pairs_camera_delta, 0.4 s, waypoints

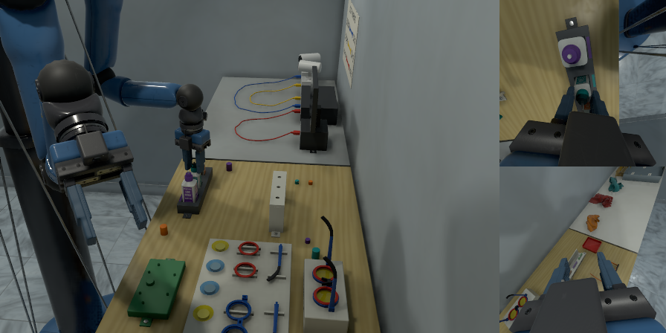R -171 75 569, 42 85 -32, -86 25 -45, 54. L -168 1 1361, 0 87 49, -89 -23 40, 33. Base. Camera 766, 0 -87 -49

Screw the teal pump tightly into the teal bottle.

R: position x=+0 y=+0 z=+0 | L: position x=+0 y=-1 z=+0 rotation rx=-0.1 ry=-44.4 rz=-25.2 | base forward=+0 left=+0 turn_left=+0.0
